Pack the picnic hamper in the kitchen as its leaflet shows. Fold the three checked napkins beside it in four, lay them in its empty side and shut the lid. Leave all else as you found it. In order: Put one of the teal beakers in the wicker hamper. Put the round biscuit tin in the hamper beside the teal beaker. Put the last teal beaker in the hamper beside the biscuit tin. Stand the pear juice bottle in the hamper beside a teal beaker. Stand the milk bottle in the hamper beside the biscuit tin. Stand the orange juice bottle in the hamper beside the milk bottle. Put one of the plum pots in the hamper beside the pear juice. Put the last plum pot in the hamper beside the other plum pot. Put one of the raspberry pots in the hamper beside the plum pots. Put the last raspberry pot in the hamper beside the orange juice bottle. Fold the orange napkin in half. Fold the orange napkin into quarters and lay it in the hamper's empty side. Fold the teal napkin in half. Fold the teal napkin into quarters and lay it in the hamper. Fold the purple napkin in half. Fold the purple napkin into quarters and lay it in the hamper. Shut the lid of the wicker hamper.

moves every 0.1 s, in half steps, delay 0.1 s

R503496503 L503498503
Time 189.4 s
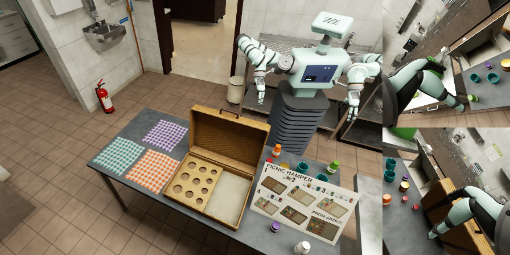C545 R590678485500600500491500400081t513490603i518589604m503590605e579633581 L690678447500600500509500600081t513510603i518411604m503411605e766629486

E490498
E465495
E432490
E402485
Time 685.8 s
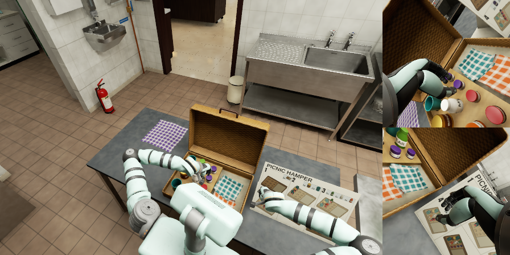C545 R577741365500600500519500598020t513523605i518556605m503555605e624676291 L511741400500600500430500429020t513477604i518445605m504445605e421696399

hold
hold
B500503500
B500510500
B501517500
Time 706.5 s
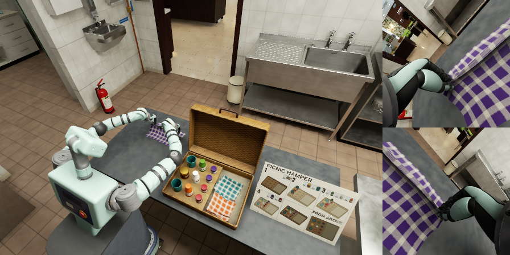C545 R462772511500600500547501588000t513532605i519541605m504540605e468726417 L417773538500600500454500411000t512467605i518456606m504456606e338730485

R497464493 L494462489
R495466491 L493464488
R497466490 L493466485
R496466488 L492468483
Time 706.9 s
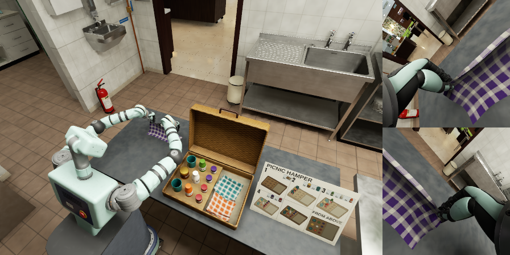C545 R462764510500600500547500588000t513532605i519541605m504540605e469723416 L416764536500600500454500411000t512467605i518456606m504456606e336727486

R492466486500498500500 L491468482500498500500
R493466485 L489466480
R493466485 L489466480
R492466483 L489468480
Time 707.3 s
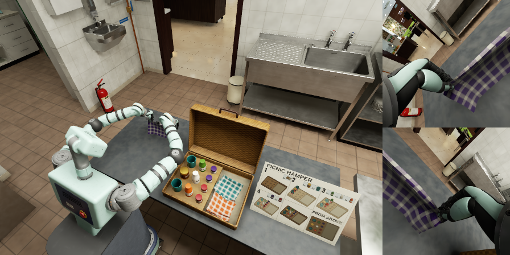C545 R461757508500600500546500589000t513532605i519541605m504540605e471719415 L414757533500600500455500411000t512467605i518456606m504456606e333724487

R492470483500498500500 L489470480
R491474482 L489474480
R488478479 L488478476500498500500
R488484476 L486484473
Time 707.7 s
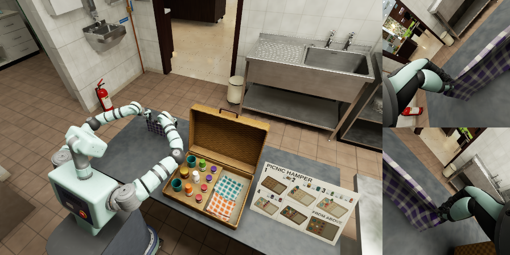C545 R459751504500600500545500589000t513532605i519541605m504540605e473716413 L412751529500600501455500411000t512467605i518456606m504456606e330721487

R487490472 L486492470
R486496470e512492486 L485496468
R485500468 L484498467498500501500
R485498468 L482500468
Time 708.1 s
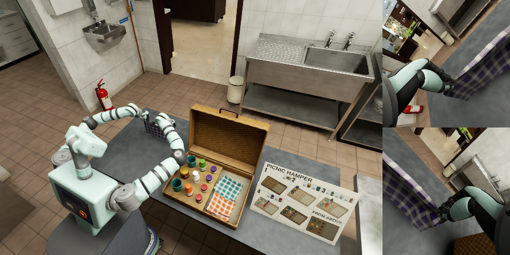C545 R456750498500600500545500589000t513532605i519541605m504540605e476714409 L409750522500600501456501410000t512467605i518456606m504456606e326720488

R485500471 L485500471
R488500476 L488500476
R492500483 L491500482
R494498489 L493498488
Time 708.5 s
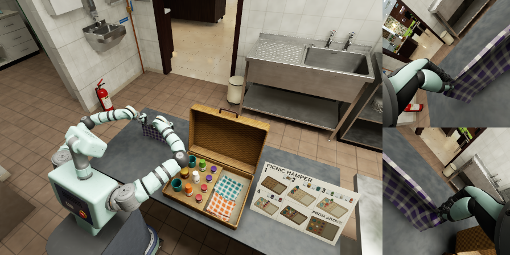C545 R453751493500600500545500589000t513532605i519541605m504540605e478713406 L406751517500600500456500410000t512467605i518456606m504456606e322719488

hold
hold
hold
L500496497
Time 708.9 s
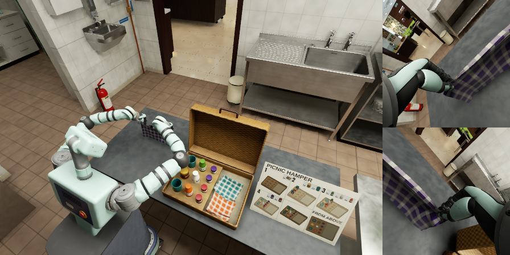C545 R453751492500600500545500589000t513532605i519541605m504540605e479713405 L405751516500600500456500410000t512467605i518456606m504456606e321719488

hold
hold
hold
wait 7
R495502491 L495502491
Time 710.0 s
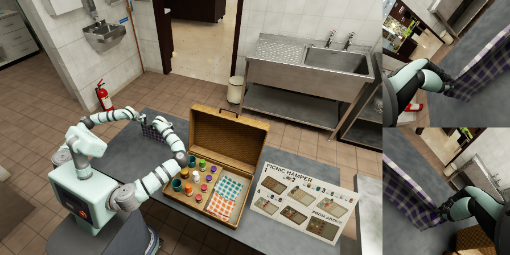C545 R453751492500600500545500589000t513532605i519541605m504540605e479713405 L405751516500600500456500410000t512467605i518456606m504456606e321719488

R492506483502500499500 L493506485502500499500
R488510479 L489508480503500497500
R487512474503500500500 L487512474
R486514473504500499500 L486516473502500499500
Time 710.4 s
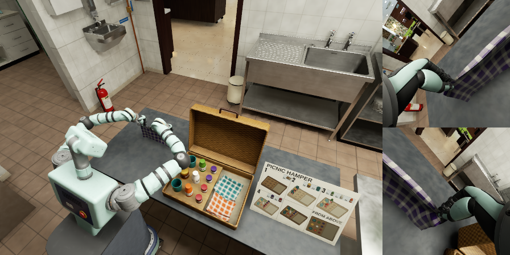C545 R452753490500600501545499589000t513532605i519541605m504540605e480713404 L404753513501600501456502410000t512467605i518456606m504456606e319720489

R486516473503500497500 L486516473504500499500
R487516474503500497500 L486516473504500499500
R487514474 L487516474503500497500
R487516474503500497500 L487516474503500497500
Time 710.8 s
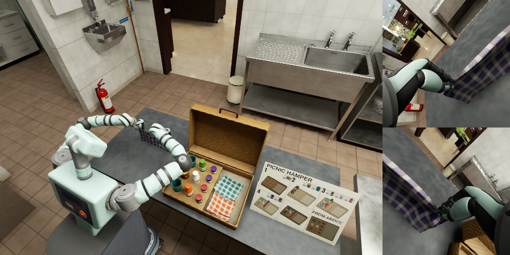C545 R449757484502600504545496589000t513532605i519541605m504540605e482715401 L401757508502600504456505411000t512467605i518456606m504456606e315722489

R487518474504500499500 L486516476
R487518474504500499500 L487518474503502497500
R487518474505500496500 L488518476506502498500
R487520474505500496500 L488518476504500499500
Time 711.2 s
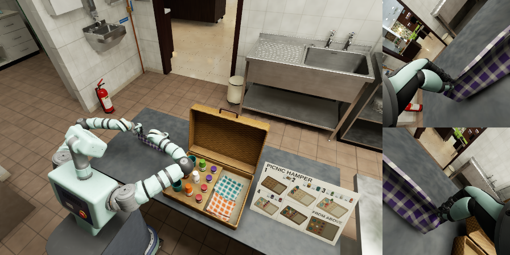C545 R446761479503600507545492589000t513532605i519541605m504540605e484717398 L399761503504600507455508411000t512467605i518456606m504456606e312724488

R488520476504500499500 L487520474503500497500
R488520476504500499500 L488520476505500496500
R488520476503500497500 L488520476504500499500
R487518477505500496500 L488520476504500499500
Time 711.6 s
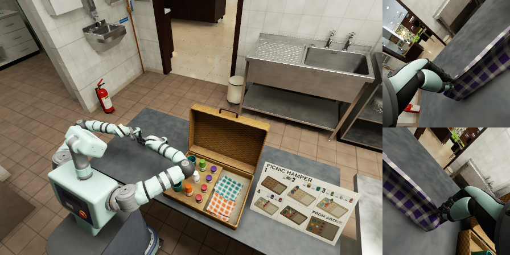C545 R444766474505599511545488589000t513532605i519541605m504540605e485720396 L396766498506599511455512411000t512467605i518456606m504456606e309727488

R487520477505500496500 L488520476506500498500
R488520476503500497500 L488520476
R488520476504500499500 L488518476503500497500
R488520476506500498500 L488520476505500496500
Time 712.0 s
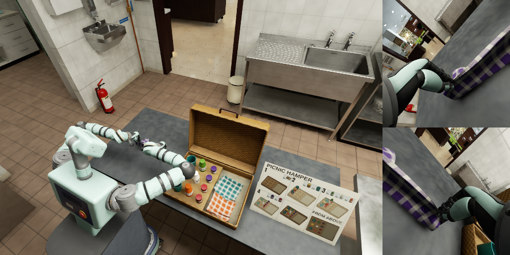C545 R441771469507599514544484588000t513532605i519541605m504540605e486723395 L394771493507599514455516412000t512467605i518456606m504456606e308730488

R488520476 L487520477506500498500
R488522476503500497500 L488520476504500499500
R487520477505500496500 L490520478503500497500
R488520479506500498500 L490520478503500497500
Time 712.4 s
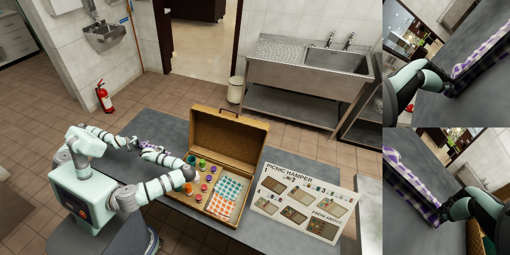C545 R439776465508598517544481588000t513531605i519541605m504540605e486727394 L392776489509598518456520412000t512467605i518456606m504456606e307735487

R488520479504500499500 L488520479504500499500e500514497
R489518480503500497500 L489518480504500499500
R491514482 L491514482503500497500
R494510487502500499500 L494510487
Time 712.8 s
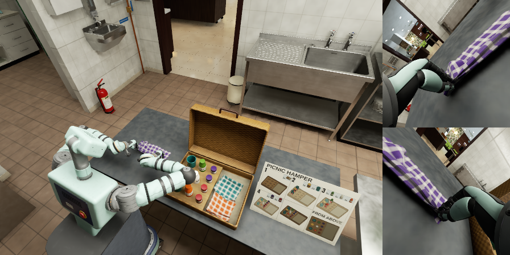C545 R437781460510597521544476587000t513531605i519541605m504540605e486732394 L389781484511597521456523413000t512467605i518456606m504456606e307738486

R495504491 L497504493
L498500494
hold
R499498498 L499498498
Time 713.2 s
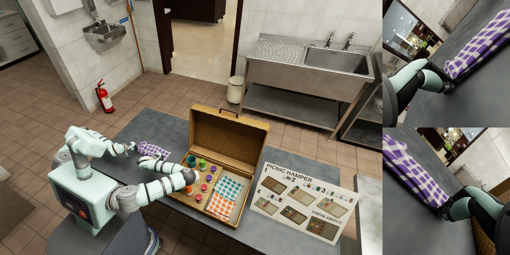C545 R436783458511597522543476587000t513531605i519541605m504540605e486734393 L388783482511597521456524413000t512467605i518456606m504456606e306740486

hold
Rm500494496
Rt501516494i498492496m500499498 Lt502483493i498509496m500503497
Rt500501498i499506500m500509500 Lt501499498i499497499m500494499
Rt500491499i499515500m500517501 Lt501510499i500488500m500488500
Rt500488500i499516500m500516501 Lt501513499i500485500m500488500
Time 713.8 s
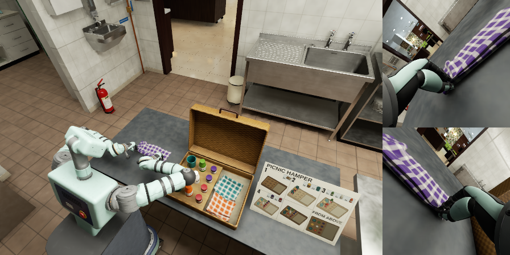C545 R436783458511597522544476587000t513532605i519543605m504542604e486734393 L388783482511597521456524413000t512467605i517455606m504454605e306740486

Li500488499
Rt500495500i500505500m500504500 Lt500506500i500495499
Li500500499m500499500
Li500501500
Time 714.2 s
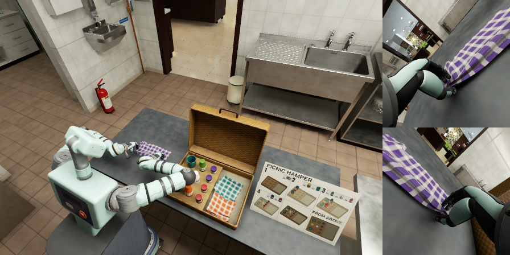C545 R436783458511597522544476587024t513521604i518558605m504558605e486734393 L388783482511597521456524413024t513479604i518442605m504443605e306740486

Lt500499500
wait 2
R495488491t500494500i500506500m500506500 L495488491503500500500t500507500i500493500m500494500
R493478485t500489500i500510500m500510500 L492480483t500511500i500490500m500490500
R493468485502500499500e501478502 L491468482
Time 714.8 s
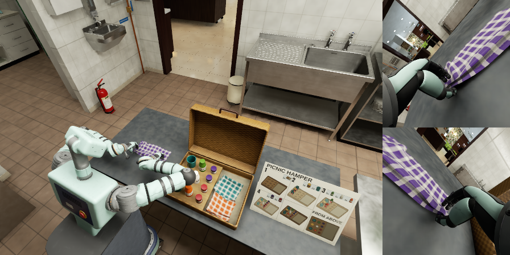C545 R435782457511597522544476587028t513519604i518560605m504560605e486733393 L388782481511597522456525414029t513481604i518440605m504440605e306740486

R493460488 L492460483500498500500
R496456495 L496454488
R501456504500498500500 L498454494500502500500
R503464510497492500500 L502464496501510502500
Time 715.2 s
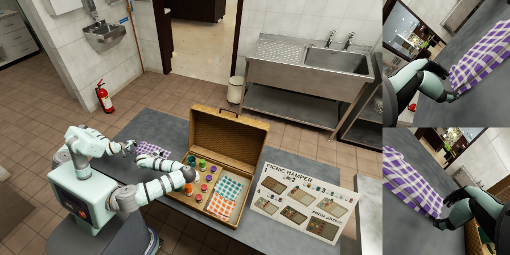C545 R434774456511597522543475587044t513511604i518567605m504567605e486728393 L387773479511597522457525413044t513489604i518433605m504433605e307736487

R501474514497484500500 L505474496500516503500
R499482518499478498500 L507482497498520504500
R499488518496474498500 L507490497498526504500
R499492518496472498500 L507494497498528504500
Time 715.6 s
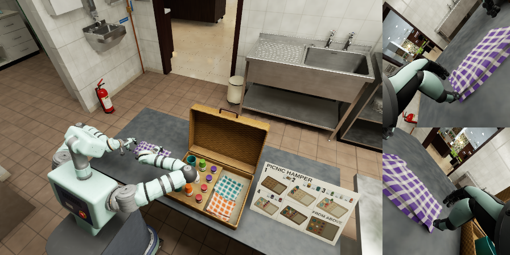C545 R435769460509597522531477592044t513511604i518567605m504568605e488724391 L388769478512597520445523420044t513489604i518433605m504432605e305732487

R501494520496472498500 L507494497498528504500
R501494520496474498500 L507494497498528504500
R499494518497474500500 L508494494498526504500
R499494518496472501500 L508494494498526504500
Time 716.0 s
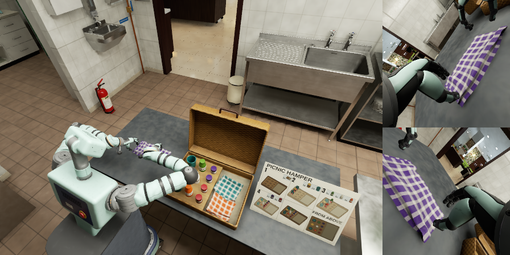C545 R435768464506598519511480597044t513511604i518567605m504568605e489722388 L390768478512598517428520433044t513489604i518433605m504432605e300731486

R499494518494472499500 L509494495498528504500
R501494520496472498500 L507494497498528504500
R501494520496472498500 L507494497498528504500e489486499
R499494518496472498500 L507494497498528504500
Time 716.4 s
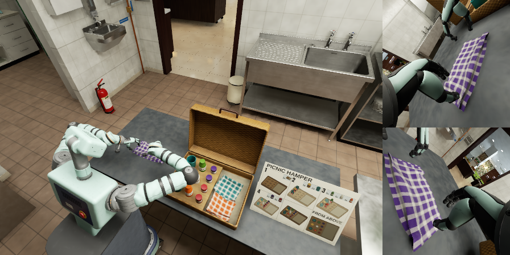C545 R435768469503599517489484598044t513511604i518567605m504568605e490721387 L392768477511599513415516450044t513489604i518433605m504432605e297729486

R499494518497474500500e496488508 L507494497498526504500
R501494520497474500500 L509492495498526504500
R501492520496472498500 L509494495498528504500
R499492518496472498500 L509494495498528504500
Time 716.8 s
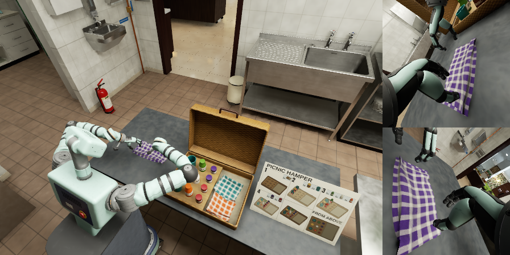C545 R435767474501599514469487594044t513511604i518567605m504568605e489718388 L394767476510599509406513469044t513489604i518433605m504432605e296726486

R498494520496472498500 L509494495498528504500
R496496521496472498500 L511496494499526506500
R492498519496472498500 L513498494499526506500
R487502516496474498500 L519504495498528504500
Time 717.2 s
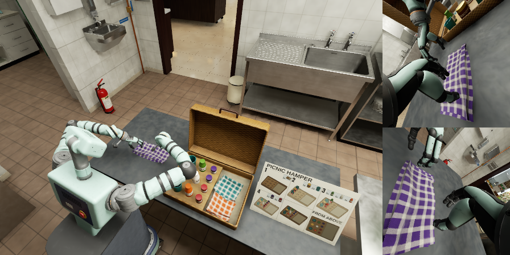C545 R435767479500599510449491585044t513511604i518567605m504568605e487717392 L396766475508599507401509489044t513489604i518433605m504432605e297725486

R480508516496474498500 L523510494498528504500
R477512516496472498500 L525512490498526504500
R477512516496472498500 L527512492498526504500
R477512516496472498500 L527510492500528503500
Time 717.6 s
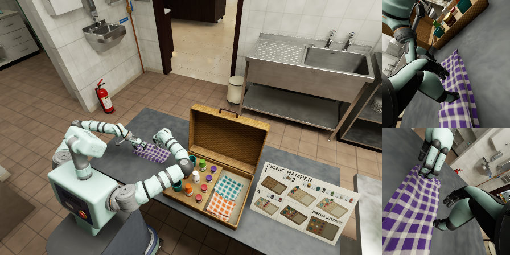C545 R431769483499600507432495573044t513511604i518567605m504568605e484721399 L402769474505600503401505510044t513489604i518433605m504432605e303726487

R475512517496472498500 L528510490500528503500
R475512517496474498500 L528512490499526506500
R476512514496474498500 L525512490499526506500
R480510513497478500500 L522510492498524504500
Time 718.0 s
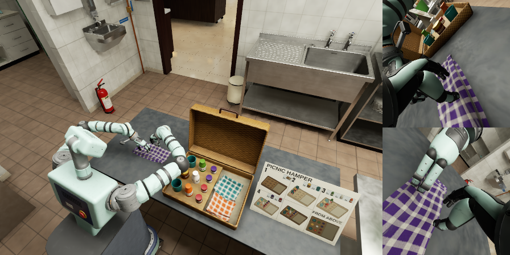C545 R425772487499600503418498557044t513511604i518567605m504568605e478725407 L408773472502600502405501531044t513489604i518433605m504432605e312729488

R483506511497482500500 L519508492500518503500
R488504507499486498500 L513504494501512502500
R491502502499492498500 L507502497500508500500
L505498496500504500500
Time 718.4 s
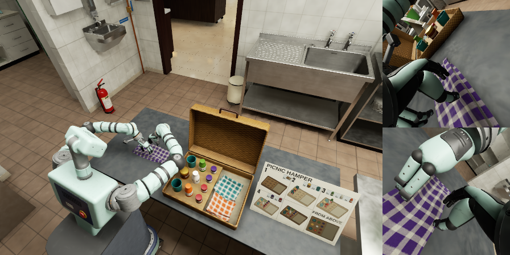C545 R422775489500600500411499546044t513511604i518567605m504568605e472728413 L412775471500600501410500543044t513489604i518433605m504432605e319731488

R499496498 L500498497500502500500
hold
hold
R499502498 L500500497
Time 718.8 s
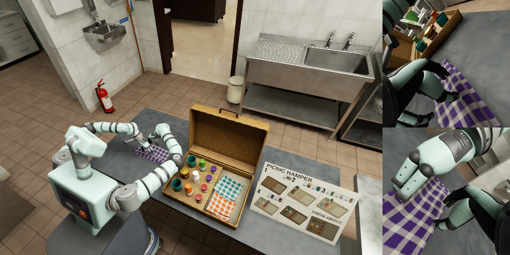C545 R422775489500600500411500545044t513511604i518567605m504568605e471728414 L412775471500600501411500545044t513489604i518433605m504432605e320732488

R500506497 L499504496
R499510496500498500500 L499508496
R499512496 L499512496
R499512496 L499514496
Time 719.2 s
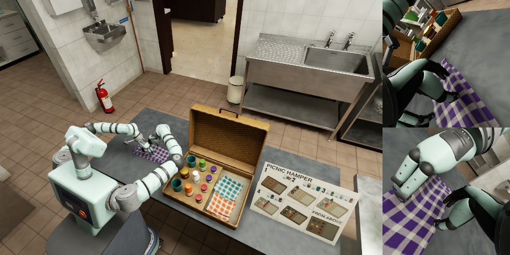C545 R422777489500600500410500544044t513511604i518567605m504568605e471729413 L412777471500600501411500545044t513489604i518433605m504432605e320733488

R498512494 L499514496
R498514494 L499512496500500500500
R499514496 L499512496
R499512498 L499514496
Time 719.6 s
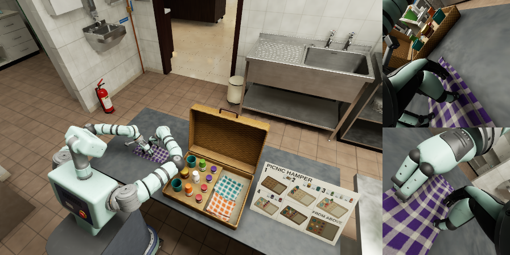C545 R422781489500600500410500544044t513511604i518567605m504568605e471732413 L412781470500600500411500545044t513489604i518433605m504432605e320735487

R499512498 L499512496
R499512496 L500510497
R499510496 L500508497
R499506498 L499506498
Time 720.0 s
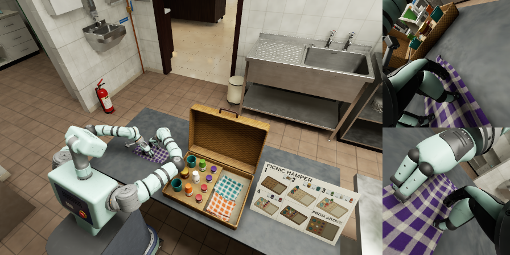C545 R422784488500600500410500544044t513511604i518567605m504568605e471734413 L413784470500600500411500545044t513489604i518433605m504432605e320737487

L499502498
R500500497 L499500498
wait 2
Rt500503500i500497500m500498500 Lt500497500i500502500m500503500
R499502498t500506500i500495500m500495500 L499500498t500494500i500505500m500505500
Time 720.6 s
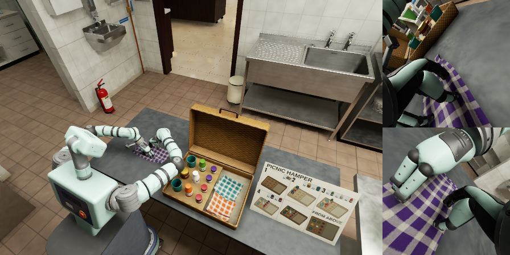C545 R422785488500600500410500544044t513511604i518567605m504567605e471734413 L412785470500600500411500545044t513489604i518433605m504432605e320738487

hold
Ri500495500m500495500 Lt500495500i500505500m500505500
Rt500504500i500495500m500496500 L500500500498500501500t500496500i500504500m500505500
Ri500495500m500496500 Li500504500
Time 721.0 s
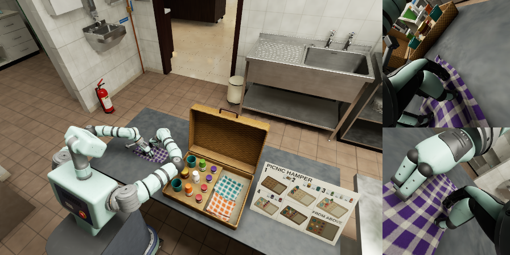C545 R421785488500600500410500544035t513515604i518563605m504563605e471734413 L412785470500600500411500545034t513484604i518438605m504437605e320738487

Rt500504500i500495500m500496500 Lt500497500i500504500m500504500
Ri500495500m500496500 Lt500496500i500504500m500504500
Rt500504500i500495500m500496500 Li500504500m500504500
Rt500504500i500495500m500496500 Lt500496500i500504500m500504500
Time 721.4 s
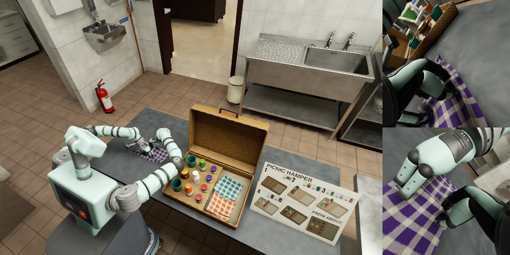C545 R421785488500600500410500545027t513518604i518557605m504558605e471734413 L412785470500600500411500545027t513481604i518442605m504442605e320738487

Ri500495500m500496500 Lt500496500i500504500m500504500
Rt500504500i500495500m500496500 Lt500496500i500504500m500504500
Rt500504500i500495500m500496500 Lt500496500i500504500m500504500
Rt500504500i500495500m500496500 Lt500496500i500504500m500504500
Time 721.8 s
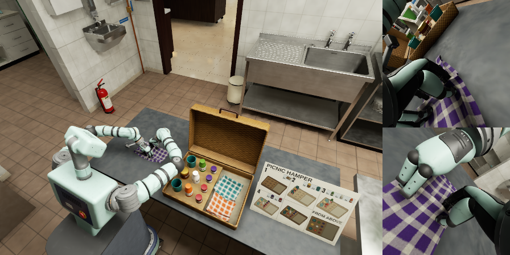C545 R421785488500600500410500545019t513521604i518552605m504553605e471734413 L412785470500600500411500545018t513478604i518447605m504447605e320738487

Rt500504500i500495500m500496500 Lt500496500i500504500m500504500
Rt500504500i500495500m500496500 Lt500496500i500504500m500504500
Rt500504500i500495500m500496500 Lt500496500i500504500m500504500
Rt500505500i500495499m500496500 Lt500495500i500504500m500504500
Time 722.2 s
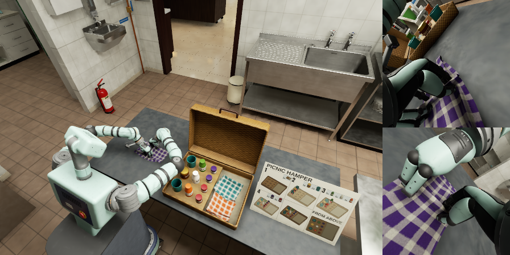C545 R421785488500600500410500545010t513525604i518546605m504548605e471734413 L412785470500600500411500545010t513474604i518451605m504451605e320738487

Rt500505500i500494499m500496500 Lt500495500i500505500m500505500
Rt500505500m500496500 Lt500498500i500506500m500505500
Rt500506500m500496500 L499502498i500507499m500506499
Rt500501500i500499500m500495500 Li500508498m500501499
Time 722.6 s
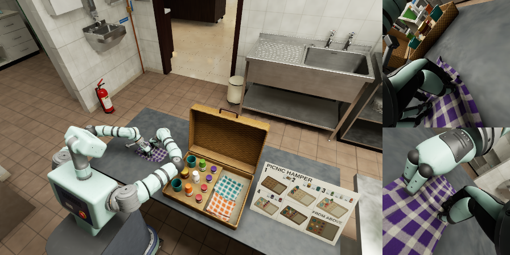C545 R422784488500600500410500545003t512528605i518542606m504544605e471734413 L413785470500600500411500545008t513474606i518454606m504454606e320738487

Rm500495500 Lt500490497i500506498m500503498
Rt501508498i499495498m500499499 Lt501482494i499509496m500505497
Rt501517495i498490496m500497498 Lt502475491i498511494m500508496
Rt502524491i498486493m500495496 Lt502477491i498511494
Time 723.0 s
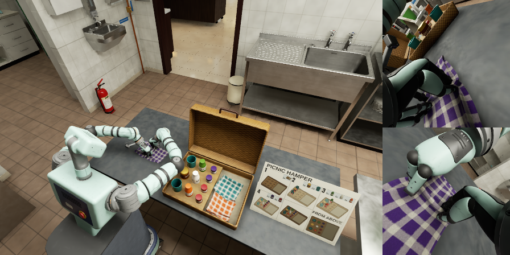C545 R421784489500600500410500544002t513527605i518542605m504541606e471734413 L412785470500600500411500545001t513472605i518460605m504456605e320738487

Rt503526490i498485493 Lt502476491m500507497
Li496510495
R502504499
hold
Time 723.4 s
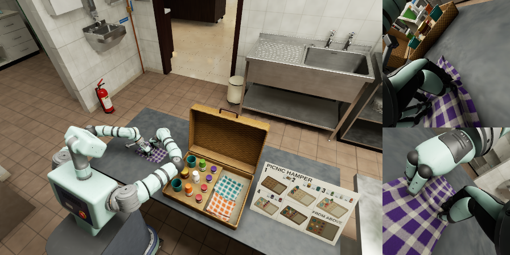C545 R421784488500600500410500545001t513528605i518541605m503542605e471734413 L412785470500600500411500545000t513470605i519459605m502457605e320738487

Rm501493497 Li497514494
hold
R503500497 L499496498
R503496497t502526490 L499492498t503476491m502508497
R500488497m501493496 L499484498
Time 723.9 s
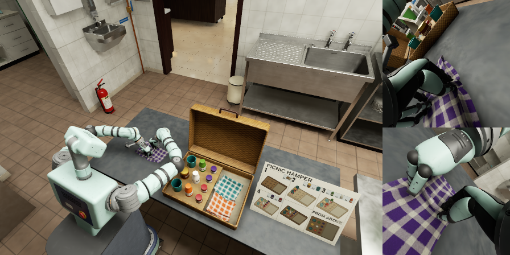C545 R421784488500600500410500545001t513528605i519541605m503541605e471734413 L412785470500600500411500545000t512471605i519460605m502457605e320738487

R500480497 L499478498502500499500
R500476497502500499500e500484503 L500476497i496514493m500509495
R500476497 L499476496t502475490
R500476497 L497476497
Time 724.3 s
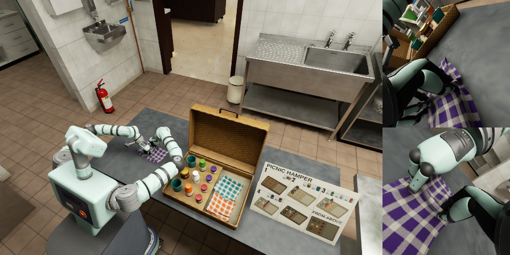C545 R422781488500600500411500545000t513528605i519541605m503542606e472732413 L413781470500600500411500545000t513471605i519459605m504457606e320736487

R499478498 L499478498
R499478498 L499478498m503508496
R499478498 L499478498
R500476497 L500478497
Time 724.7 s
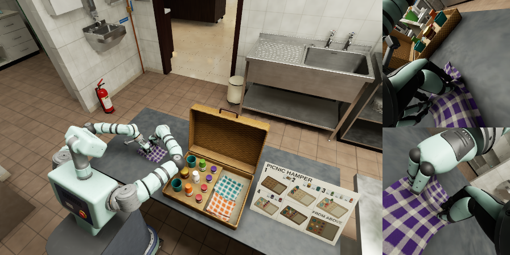C545 R422777488500600500410500545000t513528605i519541605m503542606e472729413 L412776470500600500411500545000t512470605i519458605m502458606e320733488

R500478497 L500478497m500509495
R499480498 L499480498
R499484498 L497484497
R499488498 L497486497
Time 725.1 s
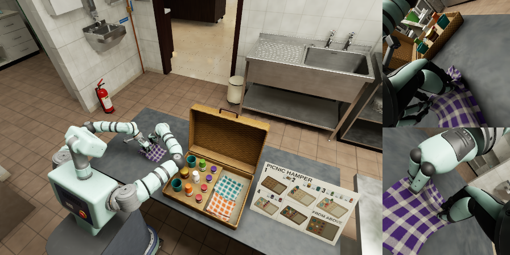C545 R422772488500600501410500545000t513528605i519541605m503542606e472727413 L413772470500600500411500545000t513470605i519458605m502458606e320731488

R499490498 L499490498
Lm503508496
hold
hold
